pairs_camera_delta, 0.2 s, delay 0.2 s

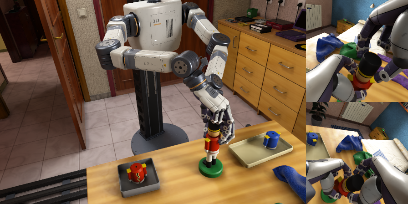R 205 68 759, 6 85 53, 82 26 -51, 45, tips 15 16 124, 24 77 125, 6 77 125, -10 41 64, -21 39 59. L 215 126 799, -46 87 -18, -77 -29 57, 41, tips 15 -18 124, 25 -74 125, 6 -73 125, -10 -43 56, -22 -41 51. Base. Camera 697, -7 -85 -53

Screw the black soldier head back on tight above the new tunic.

R: position x=+1 y=+2 z=+0 rotation rx=-2.4 ry=-30.2 rz=-19.1 grip=-9 thumb thumb_x=+0 thumb_y=+5 thumb_z=+0 index index_x=+0 index_y=-5 index_z=+0 middle middle_x=+0 middle_y=-4 middle_z=+0 ring ring_x=+0 ring_y=-1 ring_z=+2 little little_x=+0 little_y=+0 little_z=+0 | L: position x=+0 y=+3 z=+2 rotation rx=+0.2 ry=+0.0 rz=-0.2 grip=-15 thumb thumb_x=+0 thumb_y=-29 thumb_z=-7 index index_x=-2 index_y=+15 index_z=-4 middle middle_x=+0 middle_y=+15 middle_z=-4 ring ring_x=+0 ring_y=+0 ring_z=+0 little little_x=+1 little_y=+0 little_z=+0 | base forward=+0 left=+0 turn_left=+0.0
